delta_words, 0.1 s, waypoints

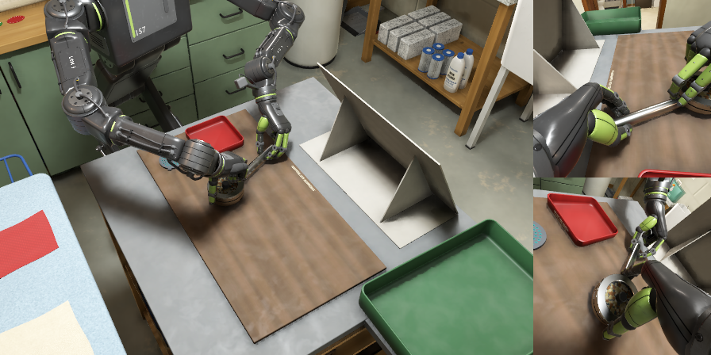R -107 955 856, -1 100 0, 55 1 83, 96, tips 14 -11 123, 24 103 125, 6 106 125, -10 41 58, -22 41 52. L -8 972 992, -31 86 -40, -79 0 61, 16, tips 15 -32 124, 23 -62 125, 7 -64 125, -10 -43 56, -22 -42 51. Base. Camera 1001, 0 73 68, 100 0 0

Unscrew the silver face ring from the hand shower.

R left 2 up 2 cw 23t502497499i500502500m500501500r500500506l501499505 L right 0 tipaway 0 close 15t501474490i498513496m499515493r500500500l500500500 B500500500
